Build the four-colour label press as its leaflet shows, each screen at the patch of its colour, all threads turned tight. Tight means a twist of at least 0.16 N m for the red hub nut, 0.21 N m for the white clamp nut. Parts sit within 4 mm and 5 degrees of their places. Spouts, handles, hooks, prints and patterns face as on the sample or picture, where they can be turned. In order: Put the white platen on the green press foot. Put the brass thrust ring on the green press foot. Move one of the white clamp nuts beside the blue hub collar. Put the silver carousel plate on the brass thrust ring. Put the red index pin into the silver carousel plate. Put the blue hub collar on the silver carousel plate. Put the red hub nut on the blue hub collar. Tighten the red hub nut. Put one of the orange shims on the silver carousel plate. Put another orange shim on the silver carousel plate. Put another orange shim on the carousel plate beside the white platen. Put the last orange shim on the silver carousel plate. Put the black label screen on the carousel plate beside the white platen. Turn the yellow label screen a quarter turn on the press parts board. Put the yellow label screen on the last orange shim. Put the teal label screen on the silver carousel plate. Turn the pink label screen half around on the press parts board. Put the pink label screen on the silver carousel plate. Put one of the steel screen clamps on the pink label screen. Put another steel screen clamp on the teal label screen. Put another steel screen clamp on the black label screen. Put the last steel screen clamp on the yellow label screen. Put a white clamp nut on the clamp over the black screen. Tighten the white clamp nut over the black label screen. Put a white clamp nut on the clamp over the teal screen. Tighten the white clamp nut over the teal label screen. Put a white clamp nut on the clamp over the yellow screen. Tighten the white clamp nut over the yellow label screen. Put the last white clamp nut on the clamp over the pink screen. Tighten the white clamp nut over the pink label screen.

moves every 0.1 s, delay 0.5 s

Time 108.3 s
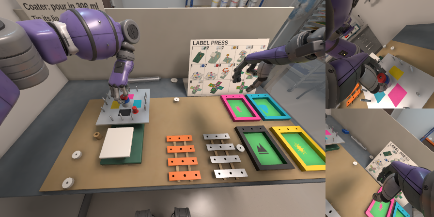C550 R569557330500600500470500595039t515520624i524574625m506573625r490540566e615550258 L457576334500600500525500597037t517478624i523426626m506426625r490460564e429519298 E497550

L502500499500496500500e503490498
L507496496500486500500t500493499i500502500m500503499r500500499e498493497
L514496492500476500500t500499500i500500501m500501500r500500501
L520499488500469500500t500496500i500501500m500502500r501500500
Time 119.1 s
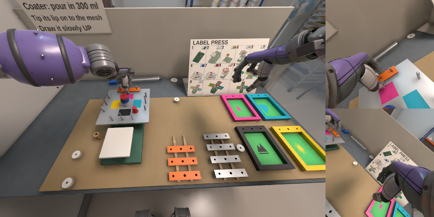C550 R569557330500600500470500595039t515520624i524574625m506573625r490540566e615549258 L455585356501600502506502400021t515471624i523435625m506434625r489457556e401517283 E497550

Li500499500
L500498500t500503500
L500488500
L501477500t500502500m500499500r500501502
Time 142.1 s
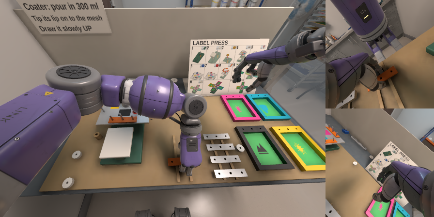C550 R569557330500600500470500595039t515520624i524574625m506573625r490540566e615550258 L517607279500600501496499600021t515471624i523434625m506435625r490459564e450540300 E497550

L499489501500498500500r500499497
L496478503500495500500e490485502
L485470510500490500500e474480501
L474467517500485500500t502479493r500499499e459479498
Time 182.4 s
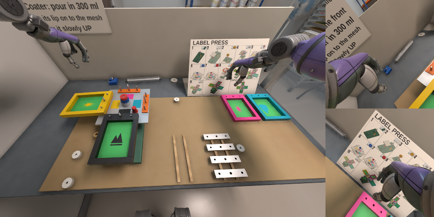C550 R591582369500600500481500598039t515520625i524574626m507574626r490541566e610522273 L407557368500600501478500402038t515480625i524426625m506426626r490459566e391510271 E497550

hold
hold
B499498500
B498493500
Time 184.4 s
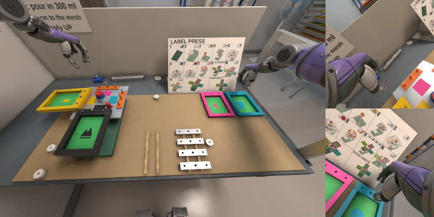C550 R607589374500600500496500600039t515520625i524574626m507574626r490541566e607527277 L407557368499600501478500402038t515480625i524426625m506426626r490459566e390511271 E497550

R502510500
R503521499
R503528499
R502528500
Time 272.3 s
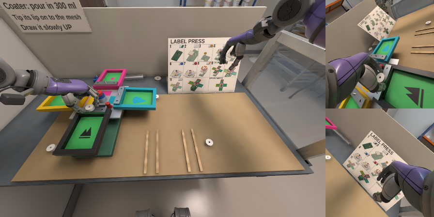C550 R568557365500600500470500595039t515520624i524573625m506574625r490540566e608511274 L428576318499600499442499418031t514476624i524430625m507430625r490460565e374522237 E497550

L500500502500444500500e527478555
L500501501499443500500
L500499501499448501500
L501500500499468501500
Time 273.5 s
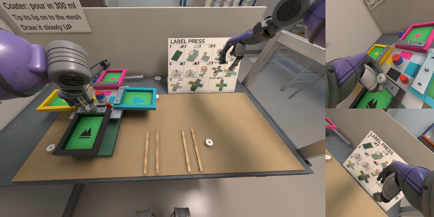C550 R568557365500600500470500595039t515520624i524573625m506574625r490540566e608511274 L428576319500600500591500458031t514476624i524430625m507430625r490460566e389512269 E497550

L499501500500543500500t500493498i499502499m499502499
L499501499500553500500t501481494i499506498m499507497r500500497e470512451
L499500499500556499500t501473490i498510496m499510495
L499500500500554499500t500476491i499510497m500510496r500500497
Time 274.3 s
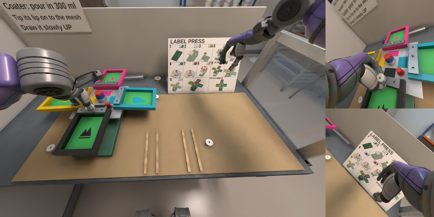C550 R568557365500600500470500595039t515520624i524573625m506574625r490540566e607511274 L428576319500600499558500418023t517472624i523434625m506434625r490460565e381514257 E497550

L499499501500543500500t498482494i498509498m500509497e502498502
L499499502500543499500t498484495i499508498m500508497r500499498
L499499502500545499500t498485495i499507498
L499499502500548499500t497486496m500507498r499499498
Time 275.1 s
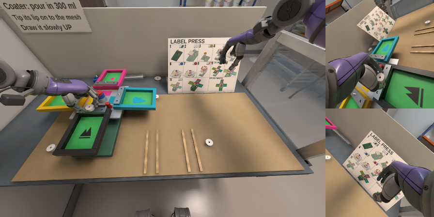C550 R568557365500600500470500595039t515520624i524573625m506574625r490540566e607511274 L428576318499600500430499429022t516471624i524434625m506434625r490459558e374522239 E497550

L501499502500558500500e529494548
L501499501500557500500
L501499501500556501500e530492537
L501499501499557501500
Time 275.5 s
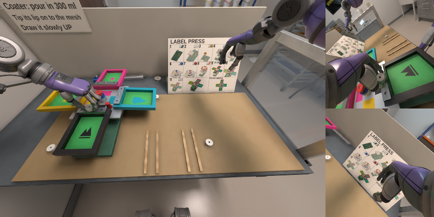C550 R568557365500600500470500595039t515520624i524573625m506574625r490540566e607511274 L428576319500600501400500494022t516470624i524434625m506433625r490458556e378521253 E497550

L502499501499557501500e527492526
L502499501499558501500
Re500500500 L501499500500548501500t500492498i499504499m500505498e516489512
L501499500500526501500t500499500i500501500m500501500
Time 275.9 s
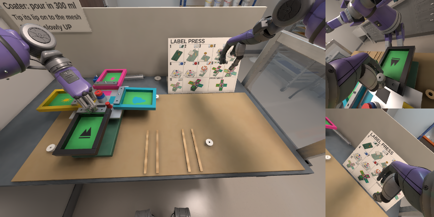C550 R568557365500600500470500595039t515520624i524573625m506574625r490540566e607511274 L428576319501600501427500569022t515470624i524434625m506433625r490456556e389519271 E497550

L501499500500498501500t500501500i500499500m500499500
L500499500500469500500t500501500i500498500m500498500
L500500500500450500500t499501500i500498500m500498500e486504489
Re500502501 L499500500500445500500t500501500i500498500m500498500
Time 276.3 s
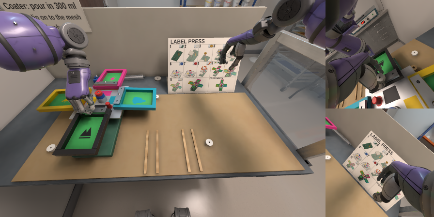C550 R568557365500600500470500595039t515520624i524573625m506574625r490540566e607511274 L428576319501600500500500600022t514471624i524434625m506433625r490456556e399517281 E497550

L499500500500444500500e475503476
L499500499500444499500m500500499
Re500498499 L500498499500444499500t500502500m500501500r500501503e471501463
L500501499500444499500t501502500i500501500r500501505
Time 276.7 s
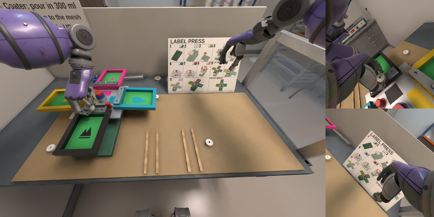C550 R568557364500600500470500595039t515520624i524573625m506574625r490540566e607511274 L428576319500600501503499600026t514473624i524432625m506431625r490456556e400515282 E497550

L500500499500444500500t501502500r500502506
L500499499500445500500i499500500r500502506e477503454
L500499499501446499500
L501499499501449499500
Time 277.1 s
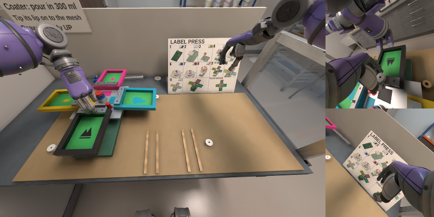C550 R568558365500600500470500595039t515520624i524573625m506574625r490540566e608512274 L428577319499600501429499571029t514474624i524430625m506430625r490456556e390518272 E497550

L501500499501450500500
L501500499500454500500r500500501
L501500500500456500500
L501500500500456500500r500500501
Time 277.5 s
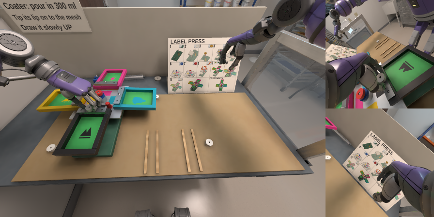C550 R568557365500600500470500595039t515520624i524573625m506574625r490540566e608511274 L428576319499600499400499496030t515476624i524431625m506431625r490459562e379518254 E497550

L500500500500457500500
L500499500501456500500
L500499501501452500500r500500501
L501500501501448500500
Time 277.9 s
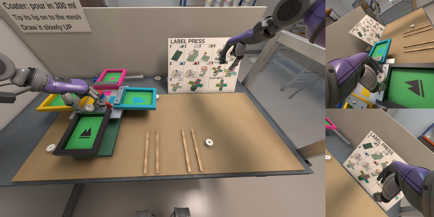C550 R568557365500600500470500595039t515520624i524573625m506574625r490540566e607511274 L428576319499600500427499432030t515476624i523430625m506431625r490459565e374521239 E498550

L501500501500445500500
L500500501500444500500
L500500502500444500500e530482555
L500500501500445501500
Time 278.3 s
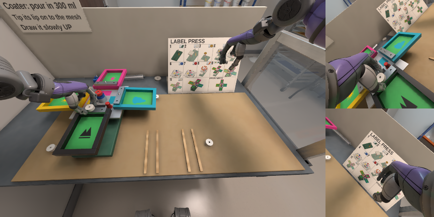C550 R568557365500600500470500595039t515520624i524573625m506574625r490540566e607511274 L428576318500600499481499402030t515476624i523430625m506431625r490459565e374522238 E497550

L500499501499461501500
L500501499499482501500
hold
L500500499
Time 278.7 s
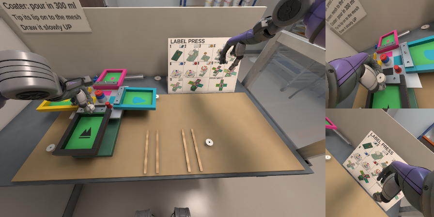C550 R568557364500600500470500595039t515520624i524573625m506574625r490540566e607511274 L428576319501600500555500417030t515476624i523430625m506431625r490459566e379517255 E497550

Lt500498500i500501500m500502500
Lt500495500i500505500m500505500
L500501500499502500500
L499501500500519500500i500501500m500501500e490498485
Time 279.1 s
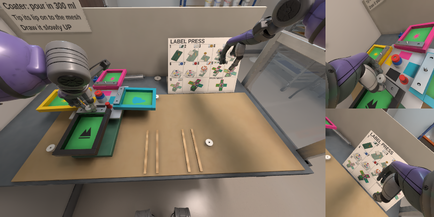C550 R568557365500600500470500595039t515520624i524573625m506574625r490540566e607511274 L428576319500600501590500457030t515476624i523430625m506431625r490459566e388514269 E497550

L499501500500540500500t501485496i499505498m500507497r500500498
L499500499500553500500t502474491i499510497m500511495r500500497
L499500499500556500500t501476491r500500497
L499500500500555499500t500477492i499511497m500511496r500500497
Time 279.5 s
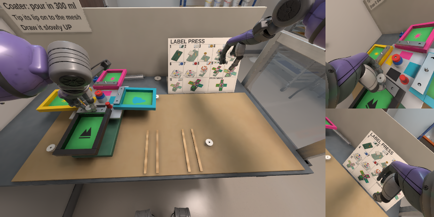C550 R568557365500600500470500595039t515520624i524573625m506574625r490540566e607511274 L428576319500600500591500458027t515474624i523432625m506433626r490459566e389514269 E497550

L499499500500555499500t499479493i499510497r500500497e484516452
L499500500501553499500t499480493r500500497
L499500500501549499500t499482495i498509498m500510497r500499497
L499500500501546499500t499483495i498508498m500509497r500499497
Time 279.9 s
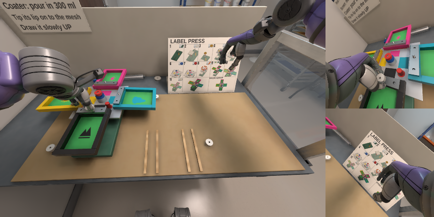C550 R568557364500600500470500595039t515520624i524573625m506574625r490540566e607511274 L428576319500600500561500421022t516472624i523434625m506435625r490459564e381515258 E497550

L499500501500545500500t498484495i499507498r500499497
L499500501500543500500t498486496m500508497e504495511
L499500501500545499500t498487496i499506498m500507497r500499498
L499499501500548499500t498488497
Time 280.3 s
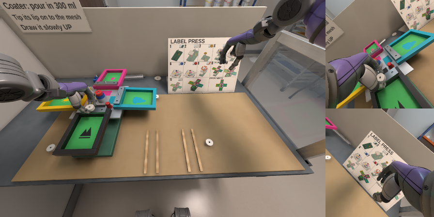C550 R568557365500600500470500595039t515520624i524573625m506574625r490540566e607511274 L428576318500600499488499401021t517471624i524435625m506434625r490459561e374522239 E497550

L499499501500552500500r500499499
L500500502500554500500t498485496i499508498m500509497
L500500502500557500500t498484495
L500499501500557500500e525497549
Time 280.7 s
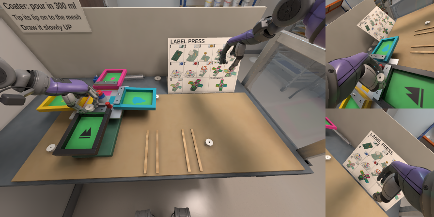C550 R568557365500600500470500595039t515520624i524573625m506574625r490540566e607511274 L428576319499600500430499429022t516471624i524434625m506434625r490458557e374523239 E497550

L500499501500557500500t497485495
L501499501500558501500e531493544
L501499501500558501500
L501499501500556501500e529493532
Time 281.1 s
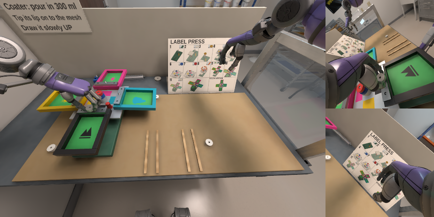C550 R568558365500600500470500595039t515520624i524573625m506574625r490540566e607511274 L428577319500600500400500493022t516471624i524434625m506434625r490457556e378521253 E497550

L501499501500558501500t498486496i499507498
L501499501500558502500e522489520
L501499500500547502500t499492498i499504499m500505498
Re500500500 L501499500500525502500t500499500i500501500m500501500e509490506
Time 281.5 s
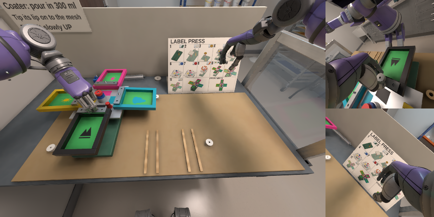C550 R568557365500600500470500595039t515520624i524573625m506574625r490540566e608511274 L428576319501600501428500569022t515471624i524434625m506434625r490457556e389520271 E497550

L500499500500498501500t500501500i500499500m500499500e504490501
L500499500500469501500t500501500i500498500m500498500e496496496
L499500500500450500500t500501500i500498500m500498500
L499500501500444500500t500501500i500498500m500498500e480505482
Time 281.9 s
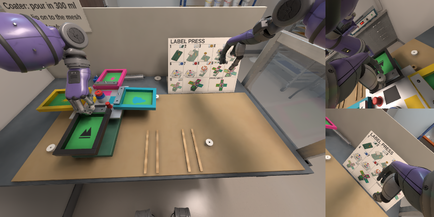C550 R568557365500600500470500595039t515520624i524573625m506574625r490540566e607511274 L428576319501600501502499600022t515471624i524434625m506434625r490457556e399517281 E497550

L498501500500443500500
L499500500500443500500
L499500499500443499500
L500500499500443499500t500501500r500501501e471503457
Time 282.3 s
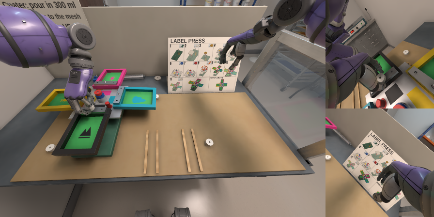C550 R568557364500600500470500595039t515520624i524573625m506574625r490540566e607511274 L428576319500600500504500600026t515474624i524433625m506432626r490457556e400513282 E498550

L500500499500444500500
L500500499500445500500i500501500r500501503
L500499499501446500500t500501500r500501505e479506452
L500500499501448500500i499500500r500501505
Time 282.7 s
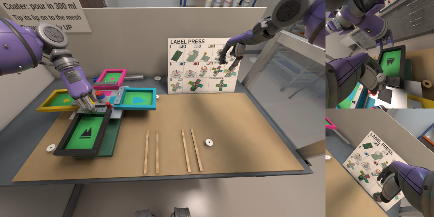C550 R568558365500600500470500595039t515520624i524573625m506574625r490540566e607511274 L428576319499600500430499571029t515474624i524431625m506430626r490457556e390517272 E497550

L501500499501451499500r500501505
L501500499501453499500
L501500499500455500500r500501503
L501500499500457500500
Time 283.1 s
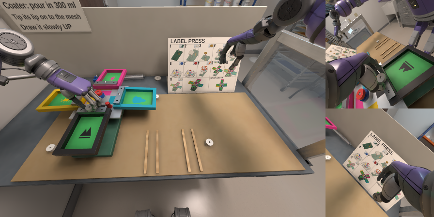C550 R568557364500600500470500595039t515520624i524573625m506574625r490540566e607511274 L428576319499600499400499497030t515475624i524431625m506430626r490458557e379518254 E497550

L500500500500456500500
L500499501500454500500r500500501
L500500501500452500500
L500500501501450500500e510483532
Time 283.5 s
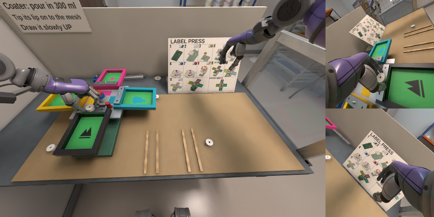C550 R568557365500600500470500595039t515520624i524573625m506574625r490540566e607511274 L428576319500600500428500431030t515476624i523431625m506430626r490459563e374521239 E497550

L501500501501446500500
L500499502500445500500
L500500501499444500500
L500500501499445501500e532487551
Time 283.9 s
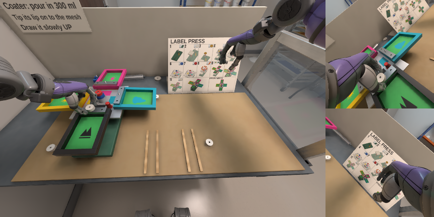C550 R568557365500600500470500595039t515520624i524573625m506574625r490540566e607511274 L428576318500600499483499401030t515476624i523431625m506430626r490460565e374522238 E497550

L501500500500461502500
L501500500500483501500
L499501499499496500500
hold
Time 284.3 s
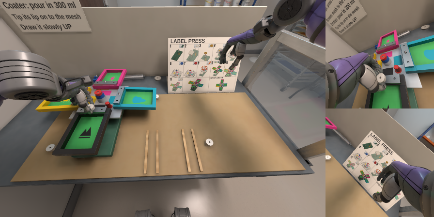C550 R568557364500600500470500595039t515520624i524573625m506574625r490540566e607511274 L428576319501600500555500417030t515476624i523431625m506430626r490460566e380514255 E497550

Lt500498500i500501500m500503500
Lt500495500i500504500m500505500
L500500500500502500500
L500500500500519500500t500497499i500501500m500502499
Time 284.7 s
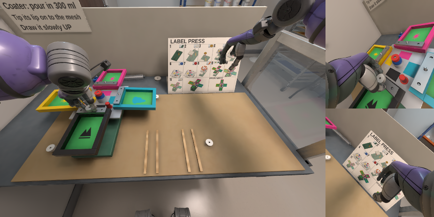C550 R568557364500600500470500595039t515520624i524573625m506574625r490540566e607511274 L428576319500600501590500457031t515476624i523431625m506430626r490460566e389511269 E497550

L499500500500540500500t501485496i499505499m500507497r500500498e478504467
L499500499500552500500t502477492i499509497m500511495r500500497
L499500499500555500500t501476492i499510497m499511496
L499500499500555500500m499511495r500500497
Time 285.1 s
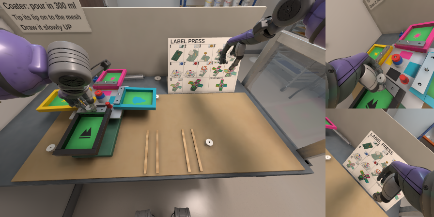C550 R568557364500600500470500595039t515520624i524573625m506574625r490540566e607511274 L428576319500600500591500458027t515474625i523432625m506433626r490460566e389511269 E497550

L498499500500554499500r500500497
L498499500500551499500t499479493i499509497m500511496
L498500500501547499500t498480493i499508497m500510496r500499497
L498500500501544499500t497482494i499508498
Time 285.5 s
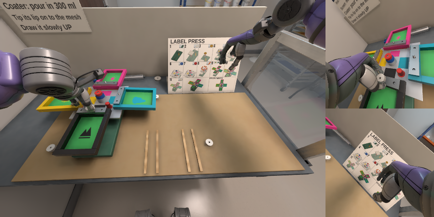C550 R568557365500600500470500595039t515520624i524573625m506574625r490540566e607511274 L428576319500600500561500421023t517472624i523434625m506434625r490460564e381514258 E497550

L498499501500543499500r500499497
L498499501500543500500r500499498e503495509
L499499502500545500500
L499499502500549499500t497483495r500499499
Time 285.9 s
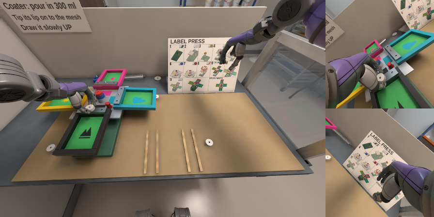C550 R568557365500600500470500595039t515520624i524573625m506574625r490540566e607511274 L428576318500600499489499401021t518471624i524434625m505434625r490460560e374521240 E497550

L499499502500551499500t496484495i498508498m500510497r500499499
L499499502500554499500r500499499
L500499502500556500500i499507498m501509497
L500499502500556500500t497485495e524495548
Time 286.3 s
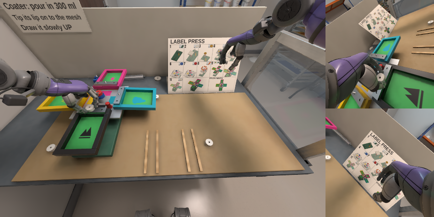C550 R568557365500600500470500595039t515520624i524573625m506574625r490540566e607511274 L428577318499600500433499426022t517471624i524434625m506434625r490458557e374523238 E497550

L500499502500557500500t497486496
L501499502499556500500i499506498e530494543
L501499502499557500500e532492540
L501499502500557501500
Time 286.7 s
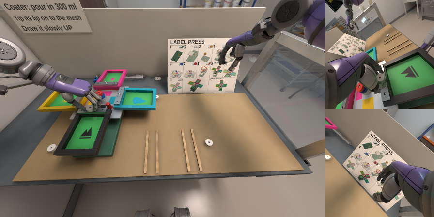C550 R568558365500600500470500595039t515520624i524573625m506574625r490540566e607511274 L428577319499600500400499491022t516471624i524434625m506433625r490457556e378521252 E497550

L502499501500556501500e526494526
L502499501500557501500
L502498501499551501500t499490497i499504499m499507498e518490513
L502499500499530500500t500497500i500501500m500502500
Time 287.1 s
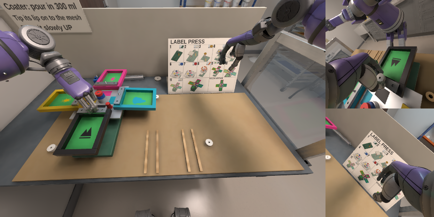C550 R568558365500600500470500595039t515520624i524573625m506574625r490540566e607511274 L428577319500600501425500566022t515471624i524434625m507433625r490457556e388519270 E497550

L501499500500505500500t500501500i500499500m500499500
Re500500499 L500499500500475500500t500501500i500499500m500499500e495500496
L500499500500454500500t499501500i500498500m500498500
L499499500500444500500t500501500i500498500m500498500e481505483
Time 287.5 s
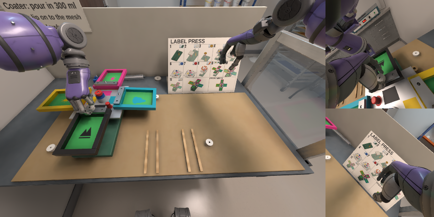C550 R568557365500600500470500595039t515520624i524573625m506574625r490540566e608511274 L428576319500600501496499600023t514471624i524434625m507433625r490457556e399517281 E498550

Re501504500 L499500500500443500500
L500500499500443500500e473503470
L500500499500444499500
L500499499500443499500e471501459
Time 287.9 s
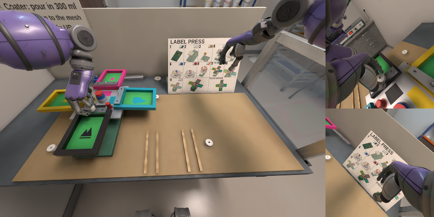C550 R568558365500600500470500595039t515520624i524573625m506574625r490540566e607511274 L428576319500600500508500600026t515473624i524433625m507431626r490457556e400515282 E497550

L499500499500443499500t500502500r500502504
L500500499500444500500m500500499r500501505
L500501499500444500500r500501504
L500500499501447500500r500501502e484506456
